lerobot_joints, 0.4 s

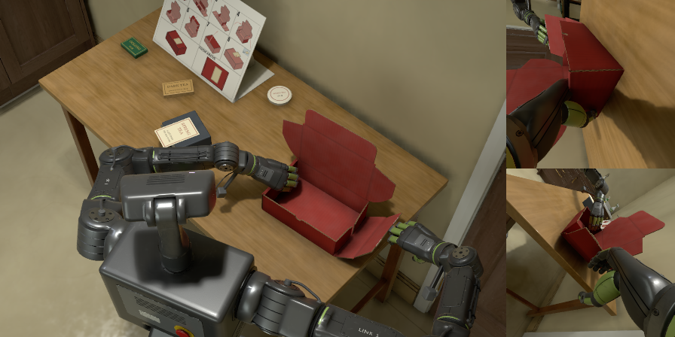R joints 36 95 -49 94 149 -56 -104, 408 -419 78, 36 17 -92, 23 94 26, 55, tips 15 12 125, 21 81 125, 4 82 125, -12 82 122, -28 84 109. L joints 62 29 -74 101 59 -42 -48, 521 -38 30, 67 -16 -72, 23 97 -1, 7, tips 15 -42 123, 21 -65 124, 4 -63 124, -12 -64 121, -27 -67 109. Torso joints 325. Base. Camera -481 -414 1497, 54 26 -80, 41 -91 -1
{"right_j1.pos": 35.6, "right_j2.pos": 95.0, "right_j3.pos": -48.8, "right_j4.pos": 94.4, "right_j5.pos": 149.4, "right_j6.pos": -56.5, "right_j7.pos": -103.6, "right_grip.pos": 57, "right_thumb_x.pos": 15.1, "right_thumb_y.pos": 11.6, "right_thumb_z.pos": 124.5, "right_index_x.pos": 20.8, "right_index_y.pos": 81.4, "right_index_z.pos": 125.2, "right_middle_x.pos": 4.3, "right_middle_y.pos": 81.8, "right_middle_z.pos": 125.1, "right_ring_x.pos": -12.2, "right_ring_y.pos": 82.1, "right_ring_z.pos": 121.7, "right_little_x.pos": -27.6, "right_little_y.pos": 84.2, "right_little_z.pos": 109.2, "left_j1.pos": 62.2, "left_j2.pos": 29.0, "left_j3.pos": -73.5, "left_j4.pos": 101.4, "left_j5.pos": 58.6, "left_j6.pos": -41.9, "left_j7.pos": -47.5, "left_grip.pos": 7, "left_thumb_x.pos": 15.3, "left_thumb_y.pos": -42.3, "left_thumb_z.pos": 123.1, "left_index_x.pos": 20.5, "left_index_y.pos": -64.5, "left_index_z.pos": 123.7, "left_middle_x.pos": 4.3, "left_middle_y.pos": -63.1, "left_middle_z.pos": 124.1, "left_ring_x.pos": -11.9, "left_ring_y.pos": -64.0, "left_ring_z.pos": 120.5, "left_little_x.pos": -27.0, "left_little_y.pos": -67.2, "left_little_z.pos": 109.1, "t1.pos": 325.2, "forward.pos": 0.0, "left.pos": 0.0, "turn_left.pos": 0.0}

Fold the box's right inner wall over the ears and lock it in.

{"right_j1.pos": 37.4, "right_j2.pos": 95.6, "right_j3.pos": -45.0, "right_j4.pos": 103.6, "right_j5.pos": 144.4, "right_j6.pos": -48.5, "right_j7.pos": -94.8, "right_grip.pos": 57, "right_thumb_x.pos": 15.2, "right_thumb_y.pos": 11.7, "right_thumb_z.pos": 124.5, "right_index_x.pos": 20.9, "right_index_y.pos": 81.5, "right_index_z.pos": 125.2, "right_middle_x.pos": 4.6, "right_middle_y.pos": 81.9, "right_middle_z.pos": 125.3, "right_ring_x.pos": -12.2, "right_ring_y.pos": 81.9, "right_ring_z.pos": 121.8, "right_little_x.pos": -27.6, "right_little_y.pos": 84.7, "right_little_z.pos": 109.2, "left_j1.pos": 61.2, "left_j2.pos": 28.9, "left_j3.pos": -74.0, "left_j4.pos": 101.1, "left_j5.pos": 56.6, "left_j6.pos": -40.9, "left_j7.pos": -47.7, "left_grip.pos": 0, "left_thumb_x.pos": 15.7, "left_thumb_y.pos": -50.0, "left_thumb_z.pos": 119.9, "left_index_x.pos": 21.0, "left_index_y.pos": -64.8, "left_index_z.pos": 123.5, "left_middle_x.pos": 4.4, "left_middle_y.pos": -60.4, "left_middle_z.pos": 123.2, "left_ring_x.pos": -12.9, "left_ring_y.pos": -64.0, "left_ring_z.pos": 120.4, "left_little_x.pos": -27.0, "left_little_y.pos": -67.0, "left_little_z.pos": 109.1, "t1.pos": 324.9, "forward.pos": 0.0, "left.pos": 0.0, "turn_left.pos": 0.0}
